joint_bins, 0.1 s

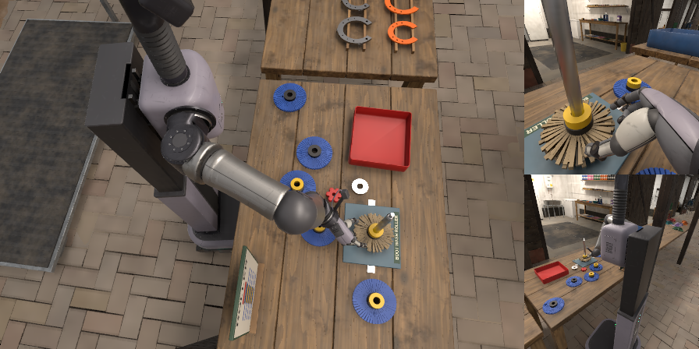R joints 97 37 19 103 15 67 34, 509 -292 75, 70 13 -70, 18 -98 0, 43, tips 12 1 105, 12 77 106, 6 36 62, -9 33 55. Torso joints 846. Base. Camera 282 -510 1141, -6 38 -92, 100 -3 -8

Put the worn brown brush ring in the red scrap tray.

124 124 130 119 131 124 126 136 128 128 128 128 128 128 128 128 128 128 128 128 128 128 128 128
